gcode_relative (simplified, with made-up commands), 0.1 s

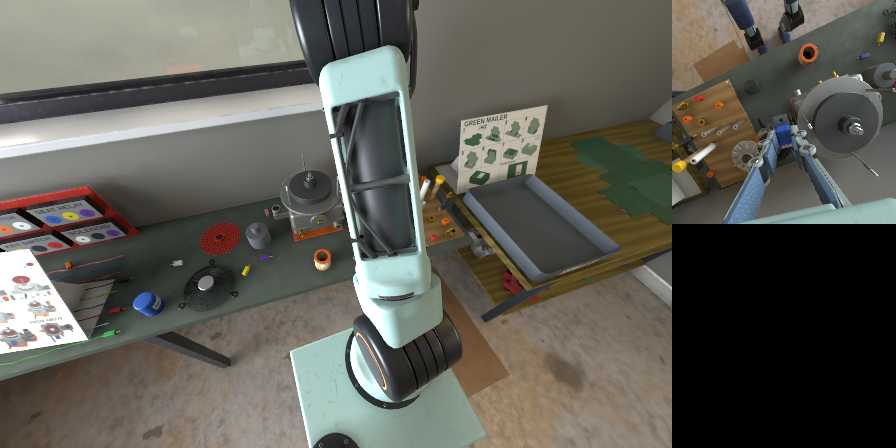R 525 -131 1063, -1 0 -100, 18 98 0, 22. Base. Camera -9 111 1539, 57 -20 -79, -33 -94 0

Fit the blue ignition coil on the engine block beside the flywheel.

G91 G1 X15.7 Y4.7 Z-3.3 A0.1 B0.0 C2.1 S0.0
